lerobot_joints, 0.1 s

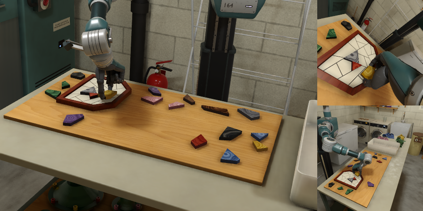R joints 85 63 -106 66 -70 104 21, 433 -448 55, 2 2 -100, -94 34 -1, 29, tips 15 16 124, 15 76 125, 6 44 69, -10 41 61, -22 40 55. Torso joints 743. Base. Camera 1779 -362 656, -90 6 -43, 3 100 7
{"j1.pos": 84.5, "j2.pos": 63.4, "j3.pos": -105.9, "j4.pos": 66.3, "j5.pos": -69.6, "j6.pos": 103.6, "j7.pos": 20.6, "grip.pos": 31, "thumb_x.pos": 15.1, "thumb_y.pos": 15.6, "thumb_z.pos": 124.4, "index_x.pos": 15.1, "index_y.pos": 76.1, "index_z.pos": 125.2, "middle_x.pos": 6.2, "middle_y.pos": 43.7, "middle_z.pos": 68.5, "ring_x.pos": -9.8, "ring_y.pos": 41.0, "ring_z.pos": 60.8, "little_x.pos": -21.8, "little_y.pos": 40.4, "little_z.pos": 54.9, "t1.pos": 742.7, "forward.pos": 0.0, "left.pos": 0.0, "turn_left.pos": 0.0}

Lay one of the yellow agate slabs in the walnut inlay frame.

{"j1.pos": 83.8, "j2.pos": 63.3, "j3.pos": -105.7, "j4.pos": 66.1, "j5.pos": -69.4, "j6.pos": 102.7, "j7.pos": 20.0, "grip.pos": 15, "thumb_x.pos": 15.2, "thumb_y.pos": 20.6, "thumb_z.pos": 124.0, "index_x.pos": 15.5, "index_y.pos": 71.8, "index_z.pos": 124.7, "middle_x.pos": 6.2, "middle_y.pos": 43.7, "middle_z.pos": 69.1, "ring_x.pos": -9.9, "ring_y.pos": 41.1, "ring_z.pos": 60.8, "little_x.pos": -20.6, "little_y.pos": 40.2, "little_z.pos": 55.6, "t1.pos": 742.7, "forward.pos": 0.0, "left.pos": 0.0, "turn_left.pos": 0.0}
